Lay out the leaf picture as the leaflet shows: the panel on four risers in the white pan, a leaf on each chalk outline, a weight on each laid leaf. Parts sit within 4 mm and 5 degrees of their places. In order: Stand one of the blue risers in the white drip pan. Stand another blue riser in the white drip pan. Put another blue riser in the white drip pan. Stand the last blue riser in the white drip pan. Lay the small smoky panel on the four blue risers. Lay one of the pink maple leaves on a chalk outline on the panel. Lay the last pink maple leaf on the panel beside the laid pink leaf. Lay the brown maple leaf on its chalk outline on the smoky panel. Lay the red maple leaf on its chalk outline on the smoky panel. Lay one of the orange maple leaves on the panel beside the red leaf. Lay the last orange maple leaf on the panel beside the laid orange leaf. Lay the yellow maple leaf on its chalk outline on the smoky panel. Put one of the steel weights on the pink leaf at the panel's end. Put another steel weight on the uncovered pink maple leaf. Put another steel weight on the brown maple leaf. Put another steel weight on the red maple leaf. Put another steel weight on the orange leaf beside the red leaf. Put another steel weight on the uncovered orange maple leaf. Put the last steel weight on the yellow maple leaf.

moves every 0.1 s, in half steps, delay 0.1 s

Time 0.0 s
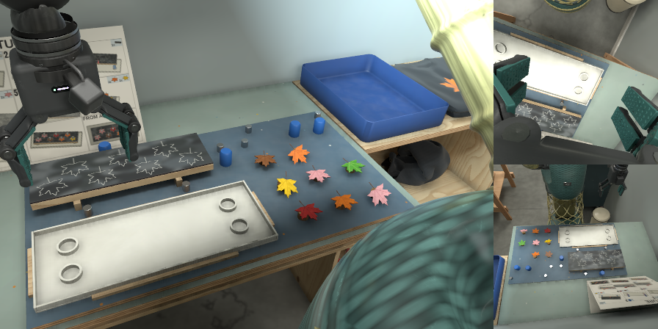C538 R445583357501600500410501456112e551516413

hold
R500498500
Re502504498
Re503510495
Re503516495
Re503520493
Re505522491
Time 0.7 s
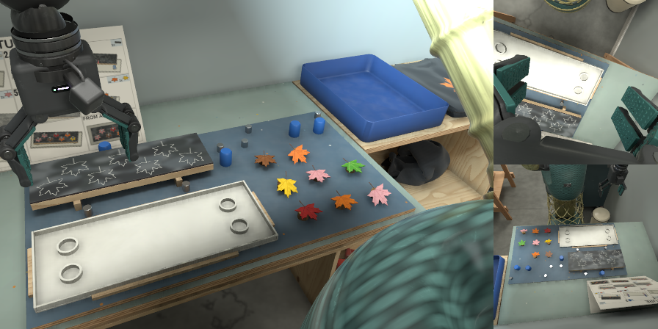C538 R446583357501600500410501456112e552519412

Re505524491
Re505524491
Re503524492
Re503524492
Re503522492
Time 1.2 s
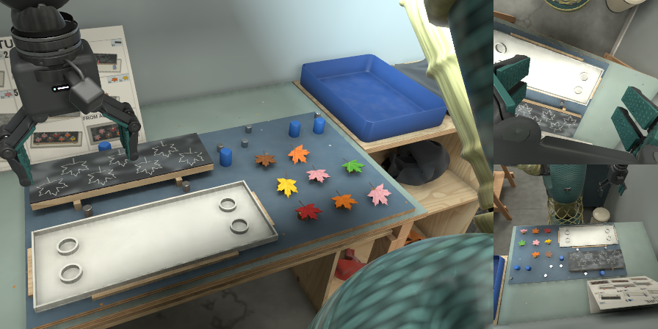C538 R446582357501600500410501456112e553526409

R500500498e501518492
Re501512494
hold
R500502500
hold
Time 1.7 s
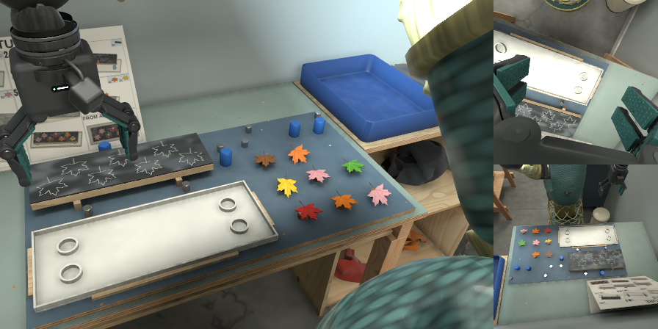C538 R446582357501600500410501456112e554529408

hold
hold
R495508511500500500460
R492514527500500500460
R485526551500502500460
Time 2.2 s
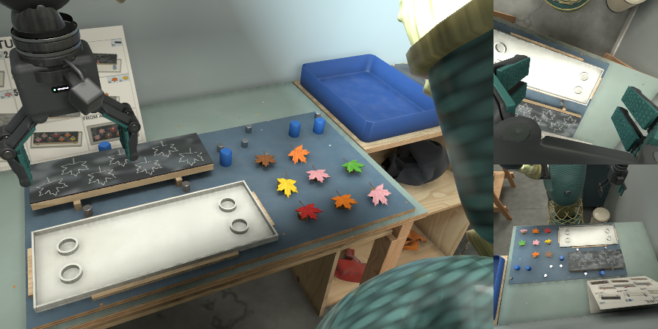C538 R445584359501600500410501456108e554530409

R478536570500502500460
R475542582500500500470
R474546587500500502500
R472546589502502502500
R472546589
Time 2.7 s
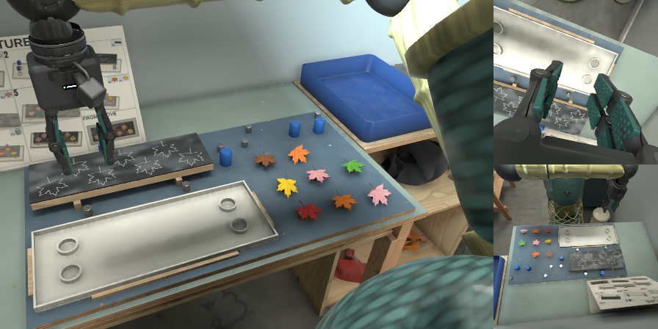C538 R439595380501600499410500457046e553541417

R472546589
R474546590
R474546590502502502500
R472546589
R472546589502502502500
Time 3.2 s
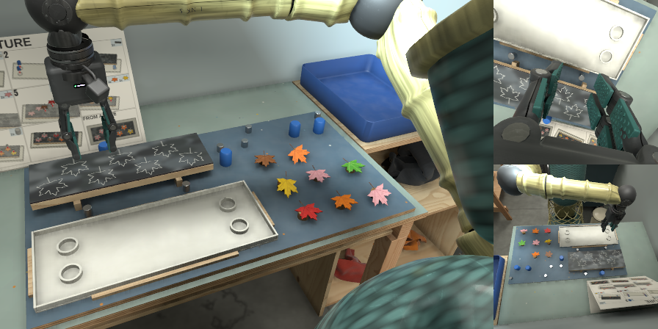C538 R431607405501600500409500459046e550552422

R472546589
R472546589502502500500
R472546589
R472546589502502502500
R474544589
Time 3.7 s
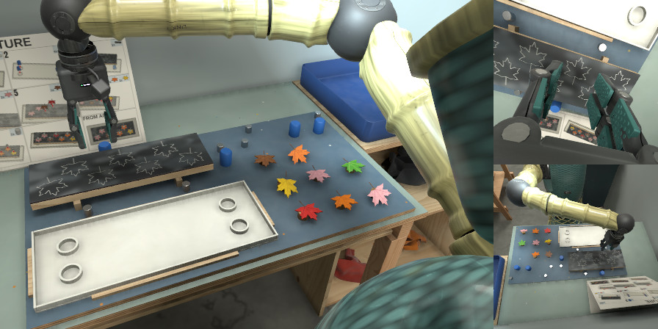C538 R424621430501600499408501460046e543564425

R474546589
R472544589
R474544585502502502500
R476542574
R485536549
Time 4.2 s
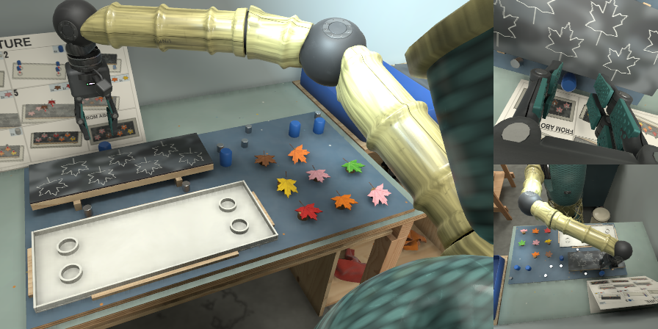C538 R417633454500600499408500461046e533576424

R493528519
R497512505
hold
hold
hold
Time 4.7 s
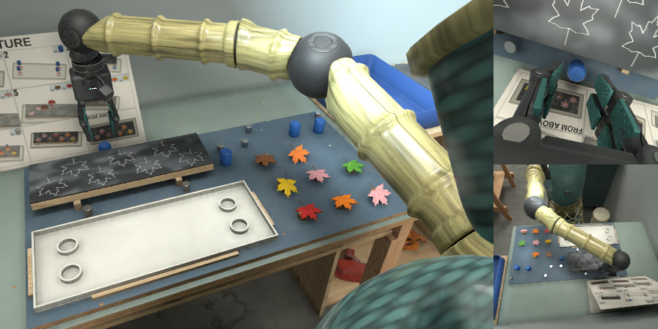C538 R416639458500600500408500461046e531578424

R500504502507500503500
R499508504515500506500
R499510504523500509500
R499512504528500512500
R501524504524500511500
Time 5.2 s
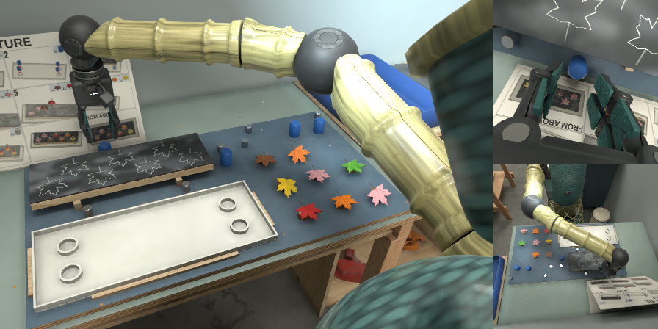C538 R415641459495599514408501461046e536575426

R500534502515500508500
R498530502
R500518500502500502500
R500508498
hold
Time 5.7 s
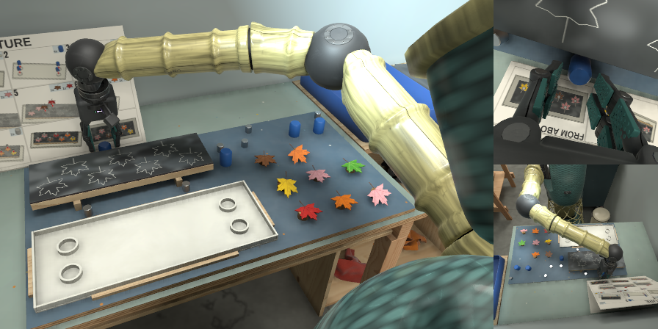C538 R415647460490597524408500461046e539576427

R500500500
R502500500500500500476
hold
R500500500
hold
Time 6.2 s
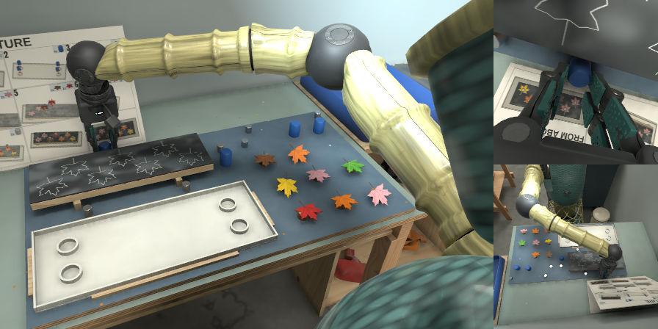C538 R415647460490597524408500461029e539576427

hold
R500500500500500500492
hold
hold
R500488500
R500470498
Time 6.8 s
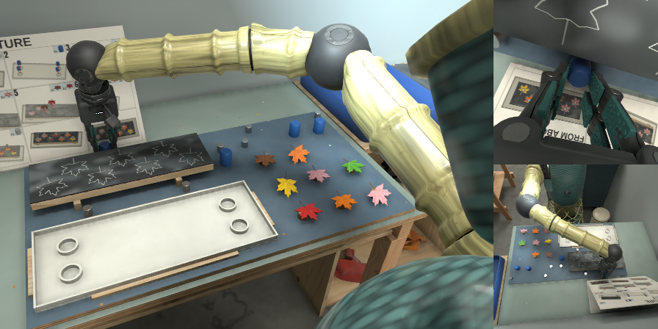C538 R415647460490597524408500461029e539575427

R499444490
R499426480
R500426456e506448483
R502442429
R501468411
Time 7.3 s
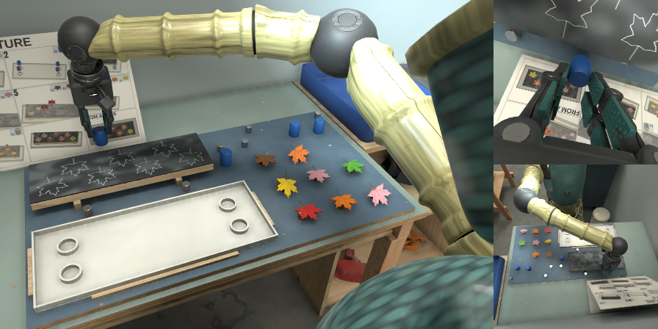C538 R415631453490596524408500461029e541564424

R500490403
R502506401
R502510399
R502512399
R500512399
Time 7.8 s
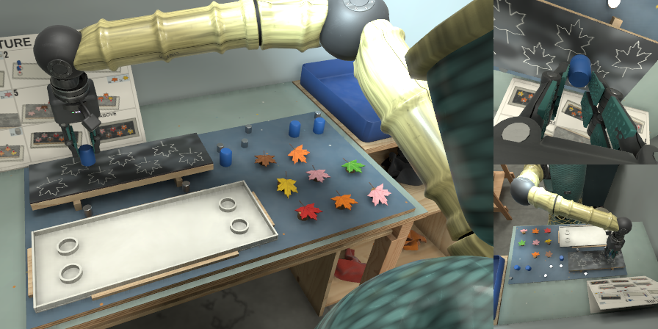C538 R416630426490596525408500461029e540557421

R502512399
R502512399
R502510401
R502514403
R502530417
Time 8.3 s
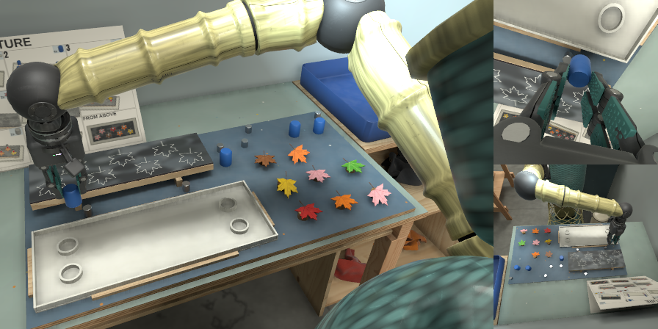C538 R416633398489596525408500461029e535552415

R501544437
R499544468
R500532488
R500514498
R500504500
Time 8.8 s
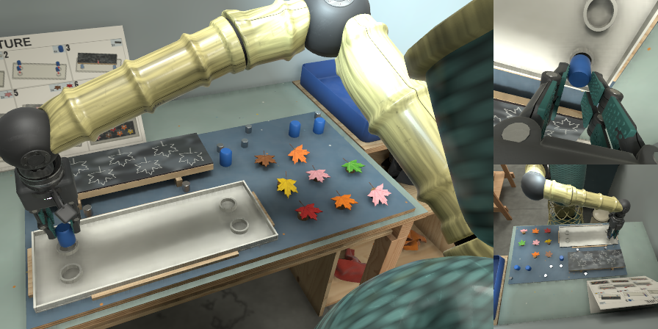C538 R416642387490596525408500461029e530555414

hold
hold
R496506503
R494512503
R496516501
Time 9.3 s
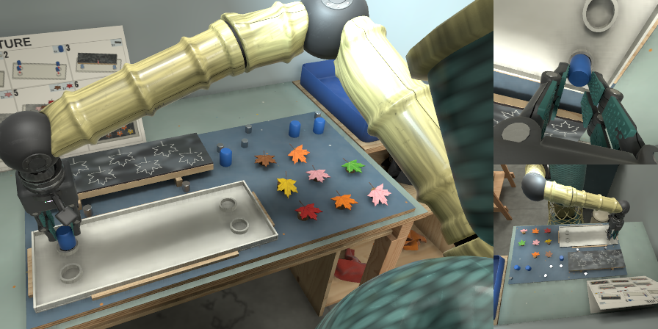C538 R415644387490596524408500461029e530556414

R498512500
R500506500
hold
hold
R500502500498500500515
hold
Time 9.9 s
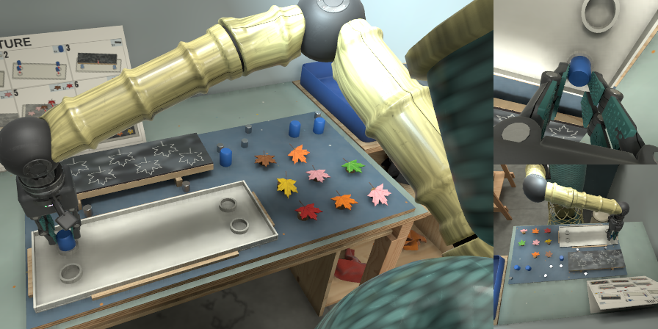C538 R415646387490597524408500461029e529557415

hold
hold
hold
hold
R500484500
R505466503
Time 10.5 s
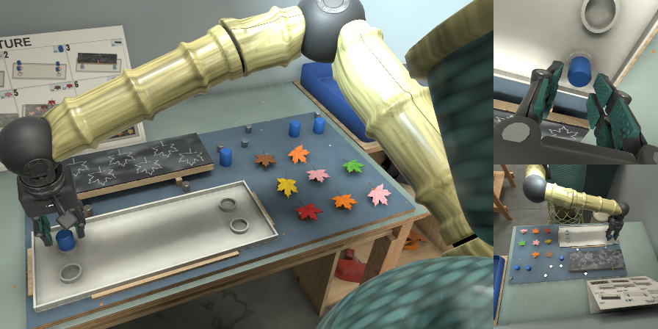C538 R415646387490597524408500461044e530556415

R518448516500500498500
R537442531497500496497
R556458553495500497500
R572484567493500497500
R579498572492500497500
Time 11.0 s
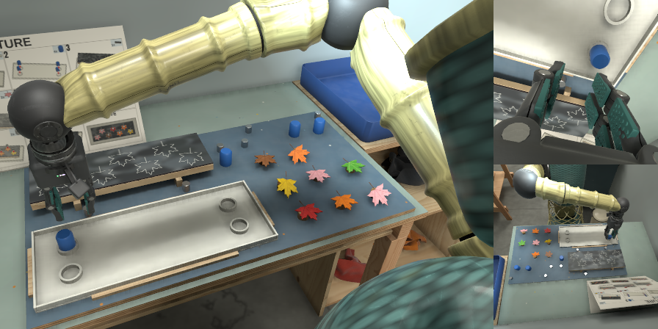C538 R425634396491597521408500461041e545552420

R579502572492502497500
R579502570493502495500
R579502572493500495500
R579502572493500495500
R579502572493500495500
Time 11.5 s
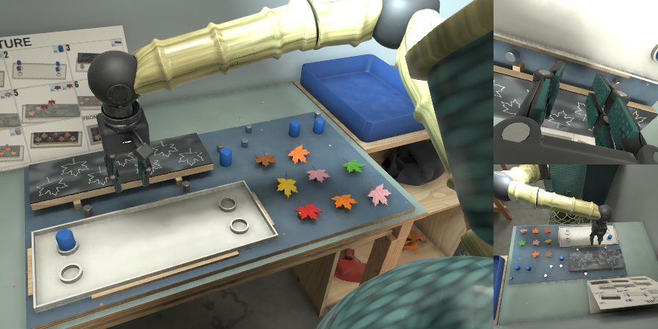C538 R447634416494599514408500462041e570557430

R577502570492500497500
R577502572492500497500
R579502574493500495500
R579502572493500495500
R577500570493500495500
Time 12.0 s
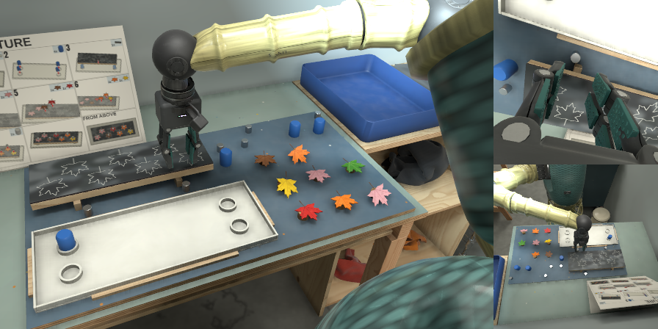C538 R469635436497600506408500461041e592562434

R577502570493500495500
R572510567495500497500
R563518558495500497500
R537524535
R514526512
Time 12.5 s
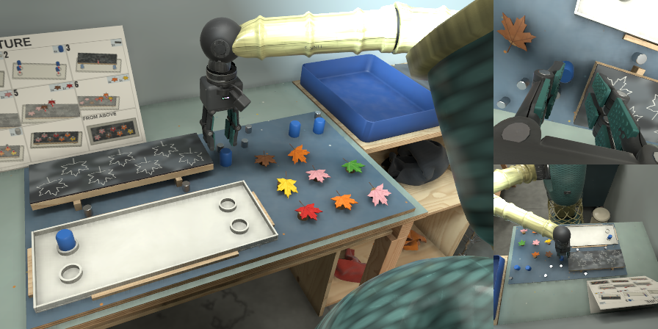C538 R489638454500600500408500461041e607568435

R502516500
hold
R498500500
Re498508502
hold
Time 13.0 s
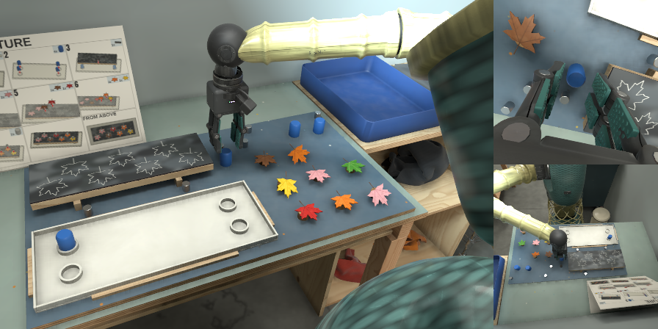C538 R490641455500600501408501461041e607569435

hold
R500498498
hold
hold
R498498498
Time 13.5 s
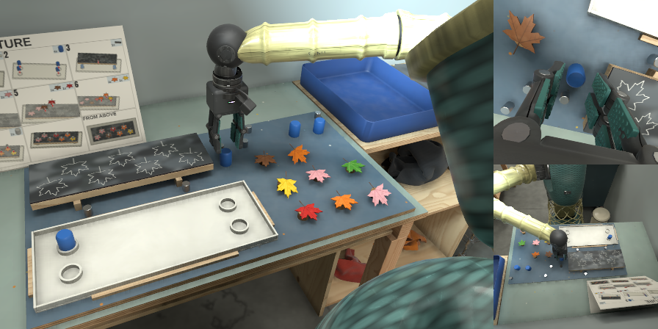C538 R490641455500600501408501461041e607569435

hold
hold
hold
R502508500498502500500
R504520499
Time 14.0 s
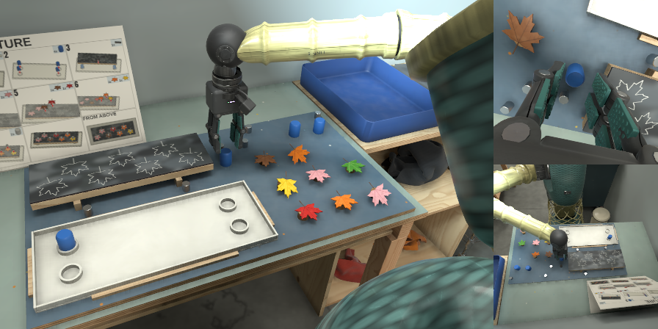C538 R490642454500600500408500462041e607570435

R502530500
R502532500
R500524498
R500516498
hold
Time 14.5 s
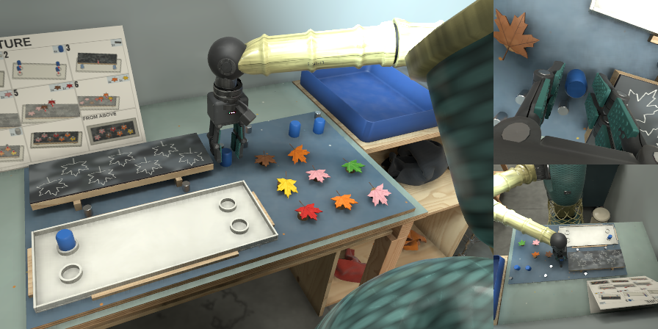C538 R490649454500600500407500462041e607573436

R500502500
R500500500500500500479
hold
hold
hold
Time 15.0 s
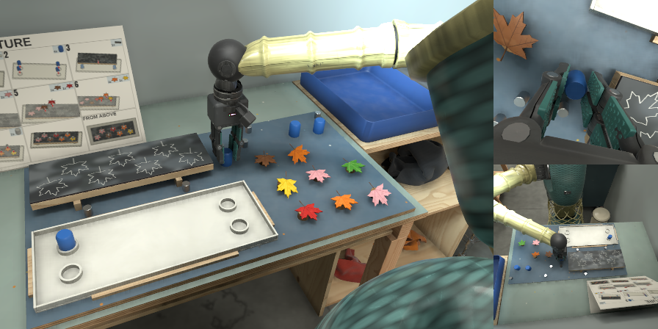C538 R490649454500600500407500462027e607573436

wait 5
R500500500
hold
hold
R500486500
R498468498
R488442486
R478428471
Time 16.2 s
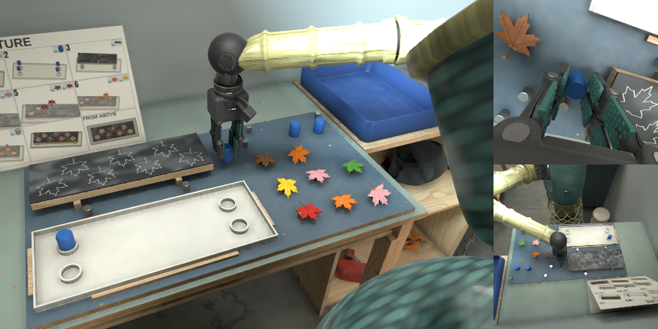C538 R489642453500600500407500462027e607570435

R460442447
R443468427
R436490420
R434500417
R436504416
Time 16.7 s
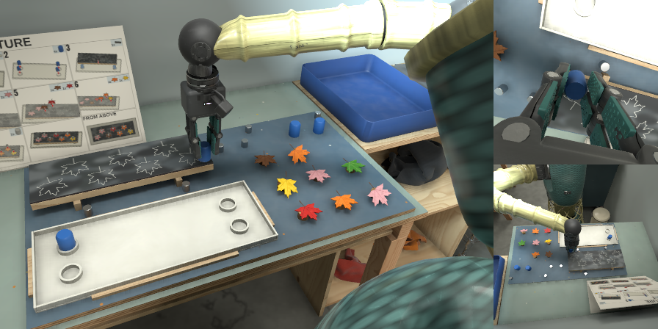C538 R474634434501600500408501462027e593562434

R434504417
R434506417
R436506416
R436504416
R436504416
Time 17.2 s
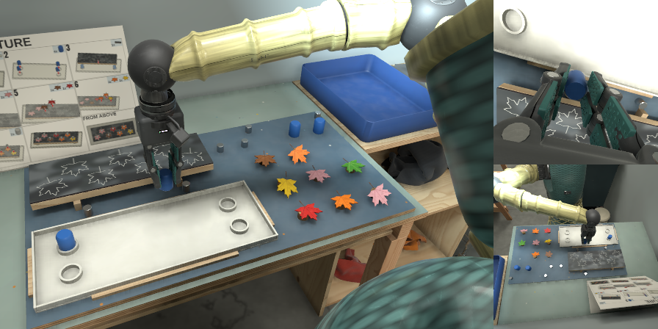C538 R456635411501600500407501462027e573558431

R436504416
R434506417
R434506417
R436504416
R436504416498500502500
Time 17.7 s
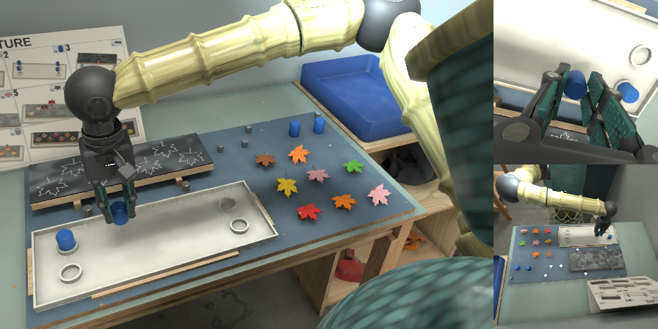C538 R437637388501600500408501462027e550556424

R436506418
R441512424
R448520433
R468526458
R488526486
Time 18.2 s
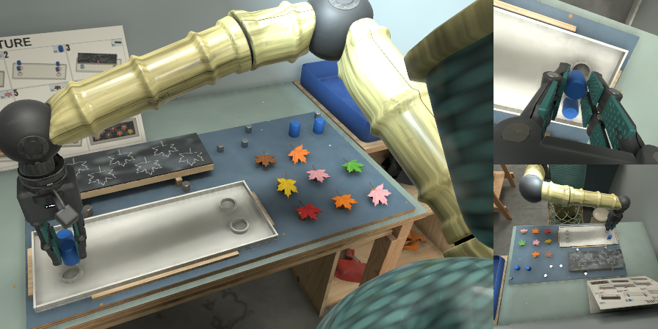C538 R423641369500600500408500462027e531557416

R500516500
hold
hold
R500510498
R502522498
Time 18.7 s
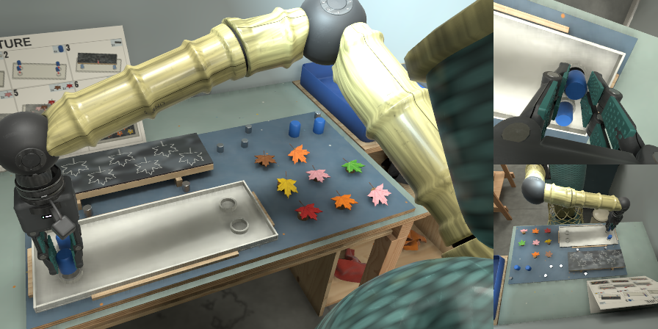C538 R423644369500600500408500462027e530559416

R500524500502498500500
R500516500502498500517
R500508498
hold
R500500500
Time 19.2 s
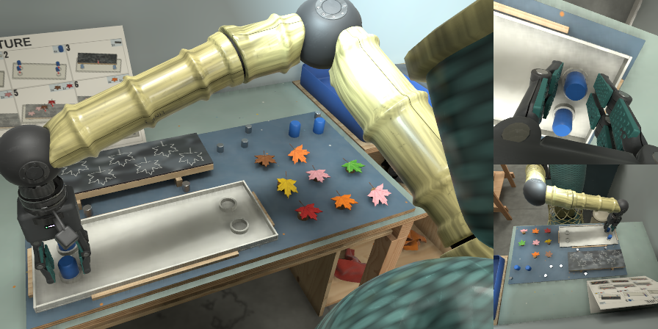C538 R423648369500600500408500461044e529560416

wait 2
R500484500
R502466502
R514442514
R529428530
R548442552
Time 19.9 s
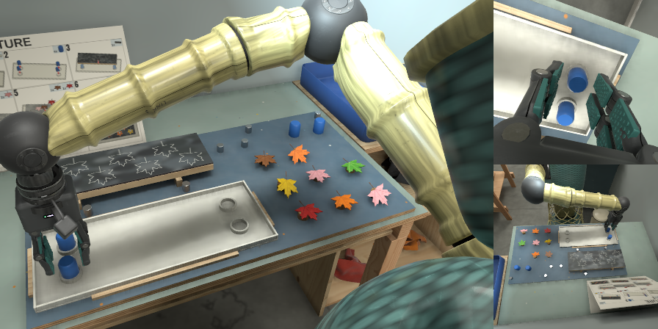C538 R425639371500600501408500461044e535555417

R564470568
R574492578
R576500580
R576504578
R574504578
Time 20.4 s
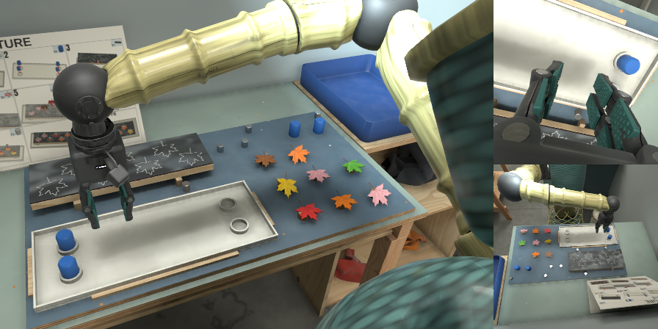C538 R444633391499600500408500461044e560556427

R574504580
R576504580
R576502578500502498500
R574502578
R574504578
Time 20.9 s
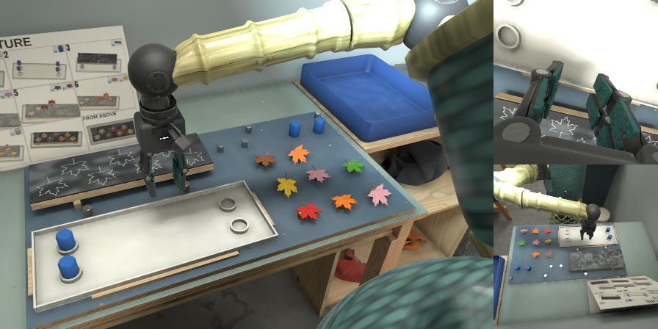C538 R465634413500600500408500462044e585560433

R574506578
R574504578
R574502580
R574504580
R574504578
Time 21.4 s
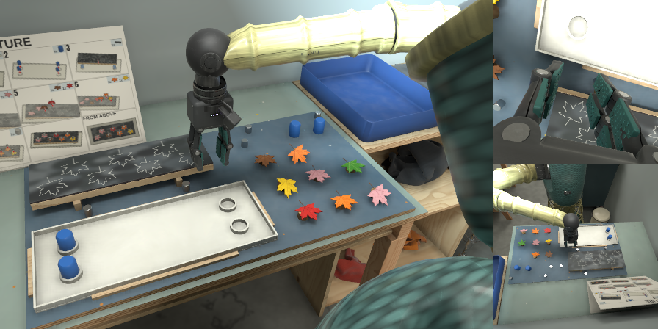C538 R486635436500600499408500462044e607565434

R574504578
R574502578
R574504578
R574504578
R574502580
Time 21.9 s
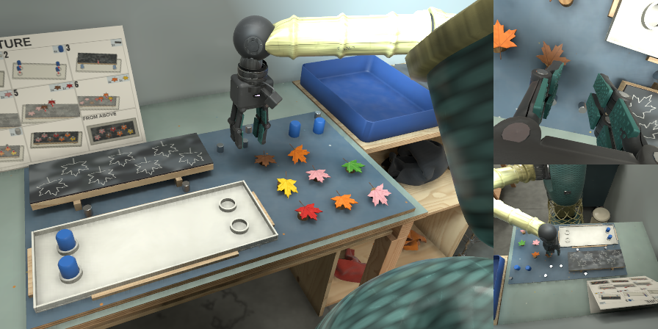C538 R507636458500600499408500462044e625570431

R574502578502500500500
R574504578
R574504578
R570504577e535522493
R564504570
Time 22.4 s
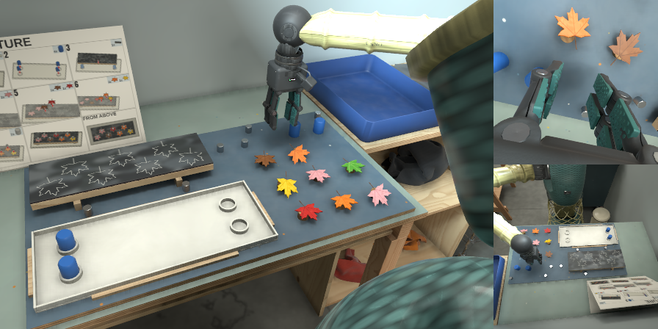C538 R528638480500600499408499462044e638575429

R543512546
R519518520
R503514506
hold
R500500498
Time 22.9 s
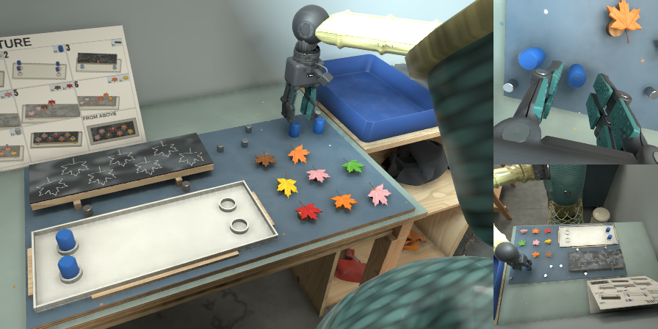C538 R536641489500600499408500462044e640578429

hold
hold
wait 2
R498498498
hold
hold
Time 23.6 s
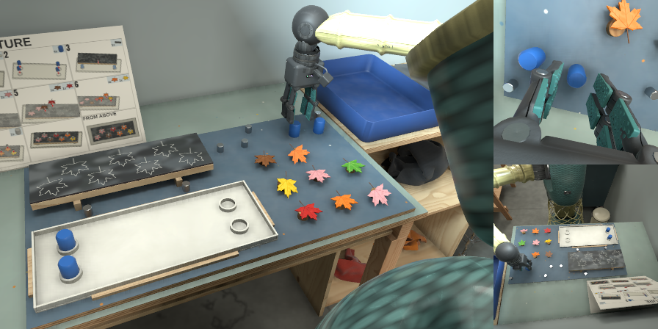C538 R536641488500600500408500462044e640578429

hold
R498508498
R498518498
R500528498
R500532500
R500526500
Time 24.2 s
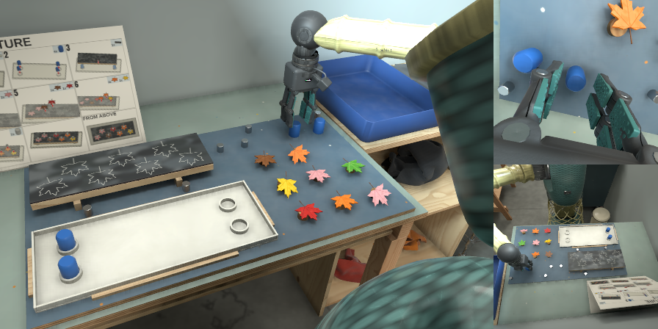C538 R536646488500600499408500462044e640580429

R498514498
R498504498
R500500498
R500500500500500500476
hold
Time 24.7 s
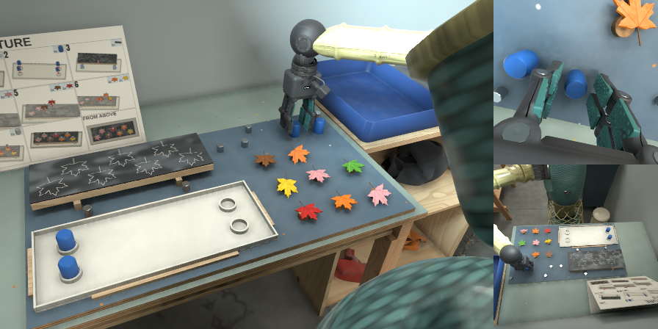C538 R536649488500600500408500462044e640580429

hold
hold
hold
R500500498502500500492
hold
